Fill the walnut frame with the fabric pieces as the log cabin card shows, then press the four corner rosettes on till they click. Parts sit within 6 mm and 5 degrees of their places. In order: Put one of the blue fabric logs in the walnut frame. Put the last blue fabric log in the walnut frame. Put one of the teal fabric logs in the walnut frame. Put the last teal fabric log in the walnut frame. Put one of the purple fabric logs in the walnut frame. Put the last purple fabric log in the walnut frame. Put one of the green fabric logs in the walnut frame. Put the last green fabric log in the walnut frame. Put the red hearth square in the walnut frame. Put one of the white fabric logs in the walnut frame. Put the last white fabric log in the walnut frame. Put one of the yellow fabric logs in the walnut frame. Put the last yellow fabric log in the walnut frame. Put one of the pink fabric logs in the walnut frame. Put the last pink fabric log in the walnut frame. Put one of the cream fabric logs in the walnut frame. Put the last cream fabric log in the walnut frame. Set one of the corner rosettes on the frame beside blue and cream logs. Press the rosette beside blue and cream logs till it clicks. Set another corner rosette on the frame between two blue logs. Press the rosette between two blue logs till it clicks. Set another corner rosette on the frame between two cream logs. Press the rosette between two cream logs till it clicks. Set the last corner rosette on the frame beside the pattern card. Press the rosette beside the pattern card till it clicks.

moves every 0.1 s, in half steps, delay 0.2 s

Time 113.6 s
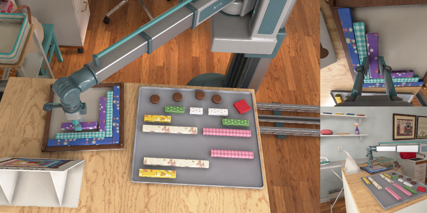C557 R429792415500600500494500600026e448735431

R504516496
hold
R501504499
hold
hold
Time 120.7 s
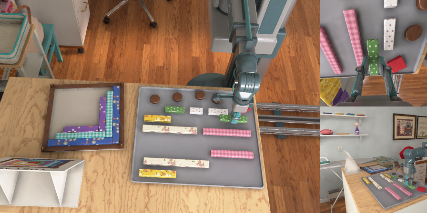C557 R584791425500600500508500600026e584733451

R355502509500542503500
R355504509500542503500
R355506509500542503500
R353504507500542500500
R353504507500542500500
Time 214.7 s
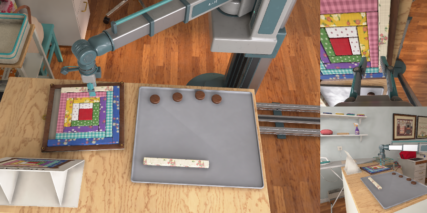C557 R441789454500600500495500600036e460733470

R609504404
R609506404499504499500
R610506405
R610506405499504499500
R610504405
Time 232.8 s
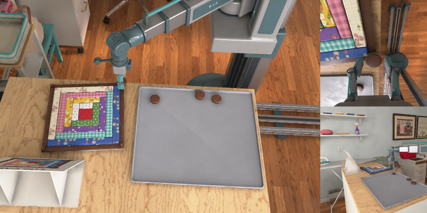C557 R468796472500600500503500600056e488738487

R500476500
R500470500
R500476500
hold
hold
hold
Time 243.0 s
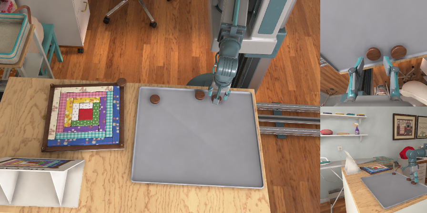C557 R571796455504599515404500529052e574738471

hold
R500502500
R500502500500500500484
hold
R500500500
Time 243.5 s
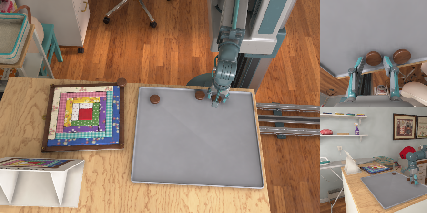C557 R571800455504599515404500529052e574742471

hold
hold
hold
R500496500500500500490
R500480497500500500490
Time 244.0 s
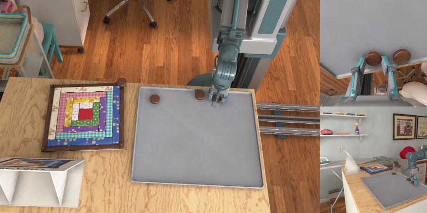C557 R571800455504599515404500529042e574742471

R494458492500500500490
R473436476
R447426460
R417440443
R393462433500500500500
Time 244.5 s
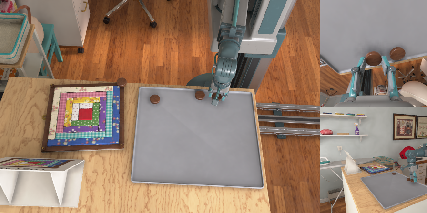C557 R569793453504599515404500529042e573738470

R377486427
R370498426
R369504424
R370506426
R370506426
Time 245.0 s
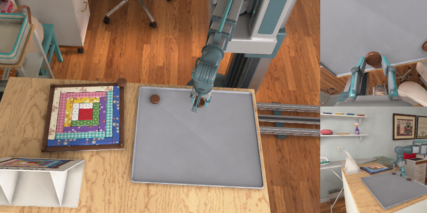C557 R548787440505599515404500529042e556731456

R370506426
R369506424
R369506424
R370506426
R370506426
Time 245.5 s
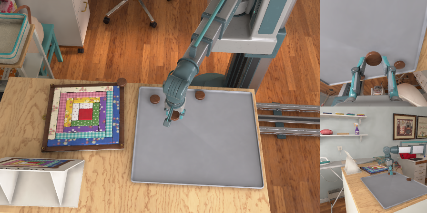C557 R522788425505599515404500529042e532732440

R369508427
R370508426
R370508426
R372506427
R382506434
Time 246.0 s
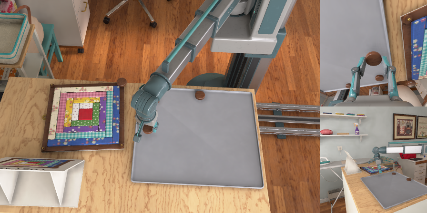C557 R495790410505599515404500529042e508733424

R397504441
R426504457
R453502474
R477500487
hold
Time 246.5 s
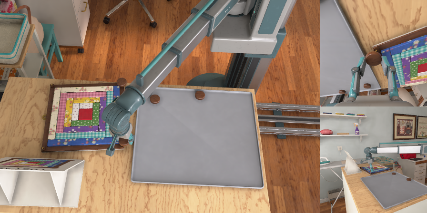C557 R475791398505599515404500529042e487734410

hold
hold
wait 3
R501512499
R501522499
R501526499
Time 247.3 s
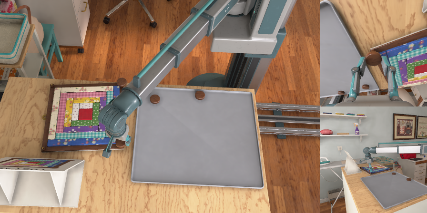C557 R472791397504599515404500529042e484734409

R500520500
R500514500
R500512500
hold
hold
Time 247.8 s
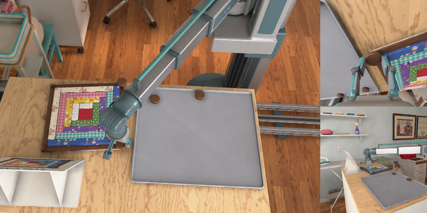C557 R473794397505599515404500529042e484738409

hold
hold
R500502500500500500514
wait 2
R500500500
hold
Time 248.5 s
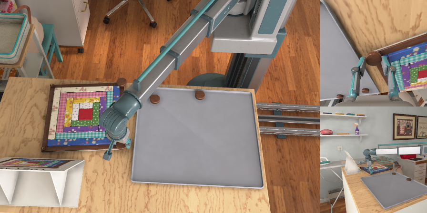C557 R473796397504599515404500529042e484739409

hold
R500492500
R500476500
R500470503
R502476507
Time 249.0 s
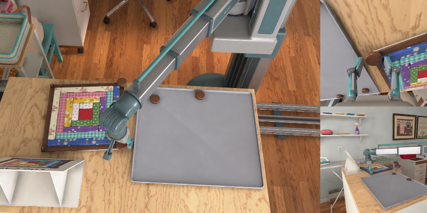C557 R473796397504599515404500529056e484739409

R502488510
hold
R502498504
R501498501500500500460
R500500500500500500460
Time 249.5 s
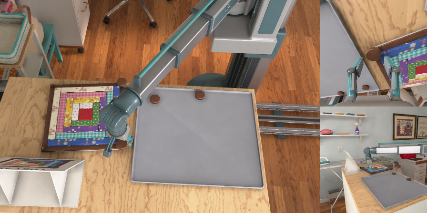C557 R473792398504599515404500529056e485735410

R500500500500500500460
R500500500500500500460
R500500500500500500460
R500500500500500500468
hold
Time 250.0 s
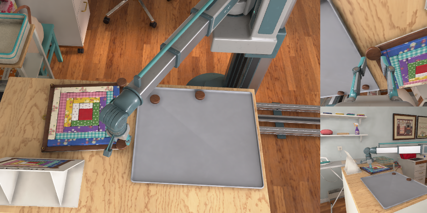C557 R473792398504599515404500529038e485735410

hold
R500504500
R500512500
R500518500
R500522500
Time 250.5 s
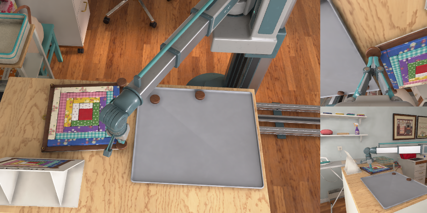C557 R473792398504599515404500529000e485735410

R500522500
R501526501
R501528501
R501528501
R500520500
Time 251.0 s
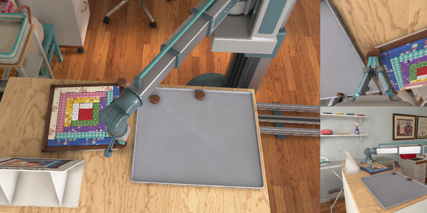C557 R473794398504599515404500529000e485737410

R500506500
R500494500
R500486500
R500482500
hold
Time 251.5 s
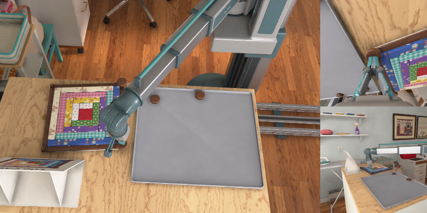C557 R473794398504599515404500529000e485737410

hold
hold
R500500500500500500540
R500500500500500500540
R500500500500500500540
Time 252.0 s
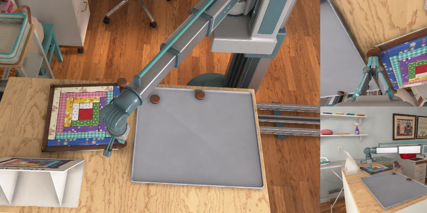C557 R473792398504599515404500529000e485735410

R500500500500500500540
R500500500500500500540
R500500500500500500529
hold
hold
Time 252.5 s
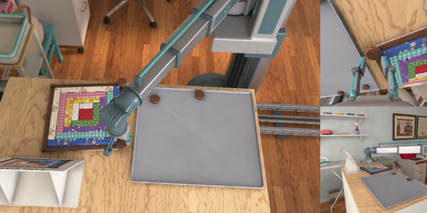C557 R473792398504599515404500529048e485735410

R500500497
R498500493
R498506490
R497514492
R498522496
R499526499
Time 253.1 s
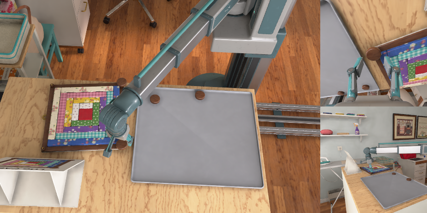C557 R473792397504599515404500529055e485735409

R500522500
hold
hold
hold
R500502500500500500480
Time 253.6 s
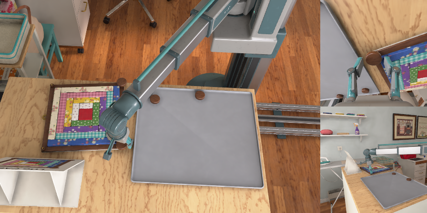C557 R473796397504599515404500529055e484739409

hold
hold
R500500500
hold
hold
R500498500
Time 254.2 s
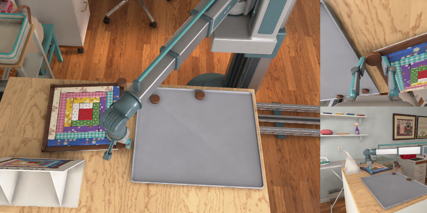C557 R473796397504599515404500529042e484739409

R500496500
R500494500
hold
hold
hold
R500498500
R500500500500500500510
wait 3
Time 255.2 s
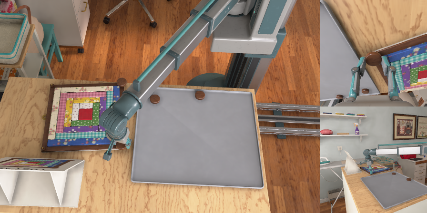C557 R472796397504599515404500529042e484739409

R501498501
R503482503
R512464508
R538460529500496500500
R568466553500494500500
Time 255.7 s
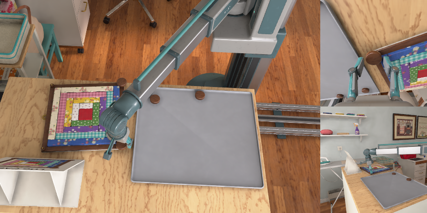C557 R473795397504599515404500529052e485738409

R594480575500490500500
R607494584500490500500
R612502588500490500500
R613506589500490500500
R613506589501490499500
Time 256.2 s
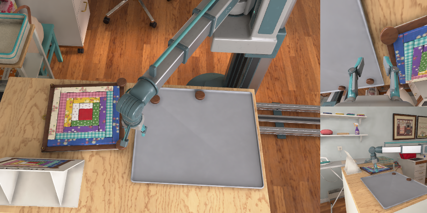C557 R488790408503599515403500524052e497733419

R615506588501488499500
R613508589501488499500
R613508589500488500500
R615508591500490500500
R613506589500490500500
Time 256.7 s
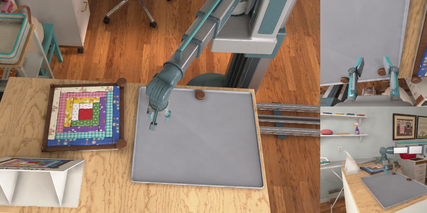C557 R511791426502599516401500517052e520734437

R613506589501490499500
R613506589501490499500
R613506589501490499500
R612506588500490500500
R603506580499490499500
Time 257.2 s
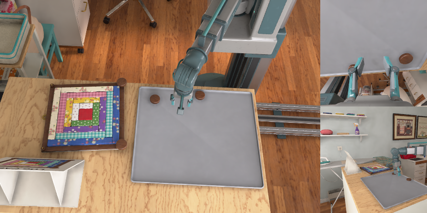C557 R534792444501599516400499510052e541736456

R588506569499492499500
R563504549500494497500
R538502532
R519502515501498499500
hold
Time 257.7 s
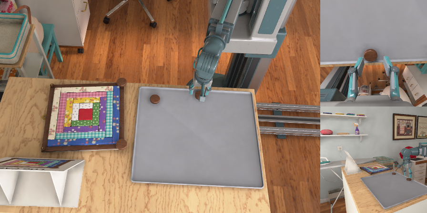C557 R552793458500599515400500504052e559736473

hold
hold
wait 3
R499518501
R500534503
R500540503
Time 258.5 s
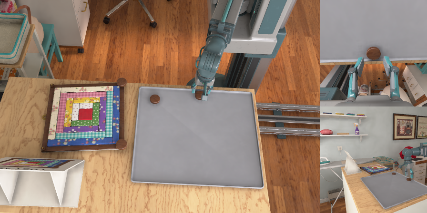C557 R553794460501599516400500503052e561737474

R500532500
R500520500
hold
hold
hold
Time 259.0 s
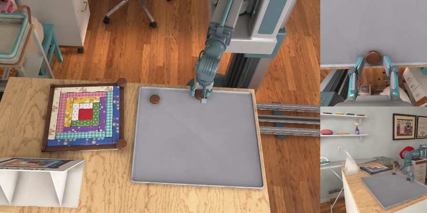C557 R553800460501599516400500503052e561741474

R500500500500500500484
hold
hold
hold
hold
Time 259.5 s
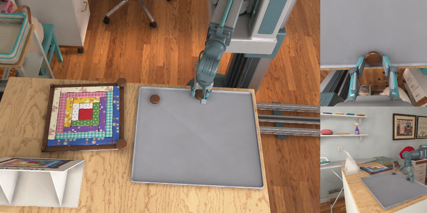C557 R553800460501599516400500503048e561742474

hold
R500488500500500500490
R499468499500500500490
R483446498500500500490
R455428497
R419432500
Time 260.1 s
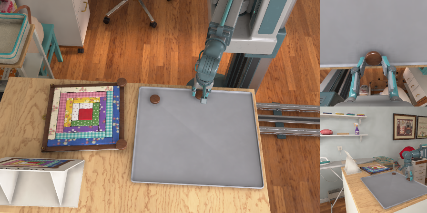C557 R553798460501599516400500503042e561740474

R388450501
R366474505
R354490506
R350500507
R350502507
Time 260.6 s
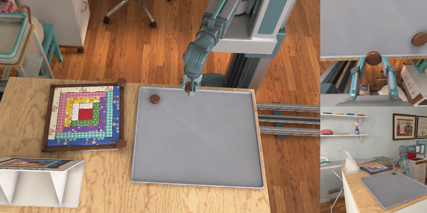C557 R541787460501599515400501503042e548731473

R350504507
R349504509
R349506509
R350506510
R352506509
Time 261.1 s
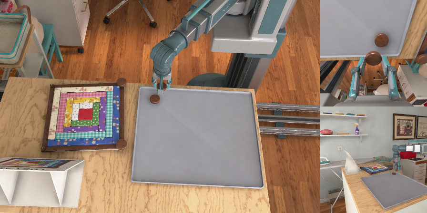C557 R511787461501599516400501503042e522731472

R352504509
R350504507
R350504507
R350504507
R352504509
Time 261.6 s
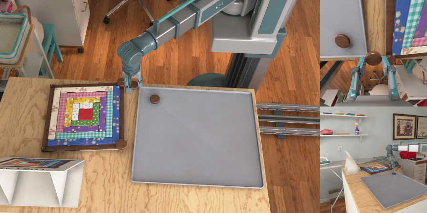C557 R478788463501599516400501503042e496732471

R352504509
R352506509
R352506509
R349506509
R350504507
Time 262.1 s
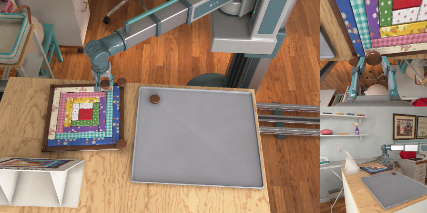C557 R448789465501599516400501503042e468733470

R350504507
R352504509
R352504509
R359504510
R373504506
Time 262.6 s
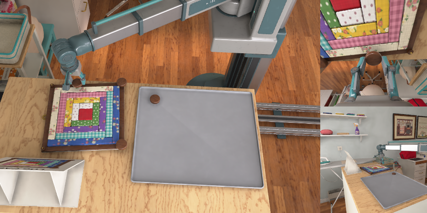C557 R418790466501599516400501503042e439734470

R398504505
R432502503
R462500503
hold
hold
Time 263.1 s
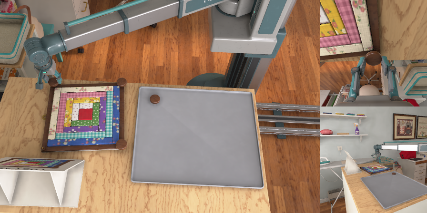C557 R394791467501599516400501503042e416735470

R497500500
hold
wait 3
R500510500
R500520500
R500524500
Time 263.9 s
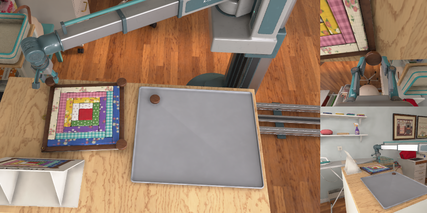C557 R392791468501599516400500503042e414734470

R499522499
R499516499
R500512500
R500508500
hold
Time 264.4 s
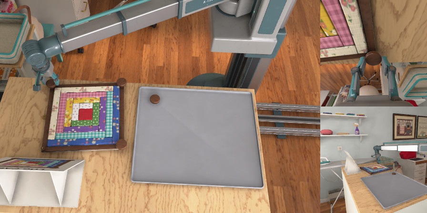C557 R392795468501599516400500503042e414738470

hold
hold
R500502500500500500513
hold
hold
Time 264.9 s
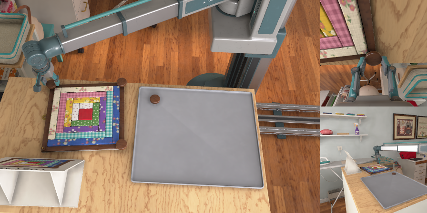C557 R392796468501599516400500503042e414739470

hold
hold
hold
R500492500
R500476500
R500468503
